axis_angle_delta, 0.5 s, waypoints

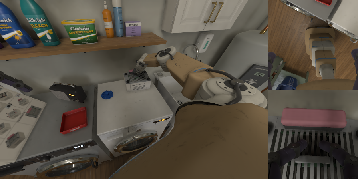R 599 -612 134, 57 -35 -74, -53 -85 0, 19, tips 0 -18 146, 0 17 146. L 398 95 486, 0 0 -100, 0 -100 0, 126, tips 0 75 146, 0 -74 147. Base. Head -45 44. Camera 75 -61 646, 51 -51 -70, -71 -71 0

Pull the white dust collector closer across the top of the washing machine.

right position: 0.0 0.0 -1.0; thumb: 0.0 0.0 0.0; index: 0.0 0.0 0.0
left position: 0.0 0.0 0.0
base: 0.0 0.0 0.0
